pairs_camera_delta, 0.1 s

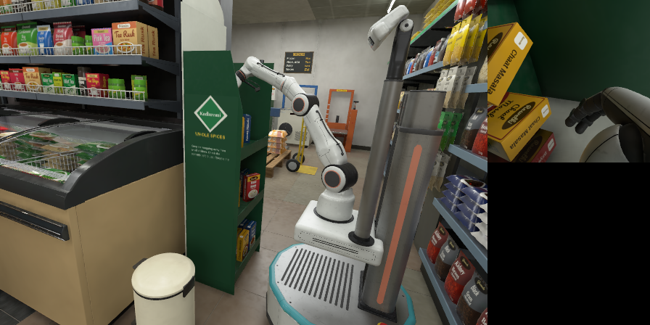R -160 -320 1362, -66 53 53, -37 39 -84, 119, tips 21 -4 177, 34 136 178, 9 137 178, -14 57 94, -31 55 85. Camera 1093, 5 -96 -28

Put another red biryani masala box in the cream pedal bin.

position x=-3 y=+5 z=+7 rotation rx=-3.1 ry=+1.4 rz=+0.0 grip=-1 thumb thumb_x=+0 thumb_y=+0 thumb_z=+0 index index_x=+0 index_y=+0 index_z=+0 middle middle_x=+0 middle_y=+0 middle_z=+0 ring ring_x=+0 ring_y=+1 ring_z=+0 little little_x=+1 little_y=+0 little_z=+0
